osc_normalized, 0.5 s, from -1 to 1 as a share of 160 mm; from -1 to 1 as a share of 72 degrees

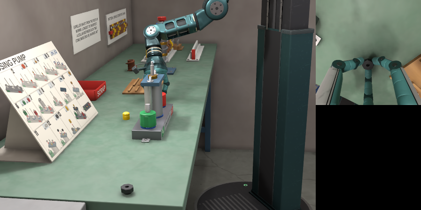R 429 -42 17, -1 0 -100, -25 -97 0, 23, tips 0 -21 152, 16 10 152, -17 10 152. Base. Camera 964 1491 477, -32 -90 -29, -94 34 -3

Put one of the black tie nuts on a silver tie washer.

[0.078, 0.167, 0.400, 0.003, 0.006, 0.011, 0.89, 0.000, 0.000, 0.000, 0.000, 0.000, 0.000, 0.000, 0.000, 0.000, 0.000, 0.000, 0.000]
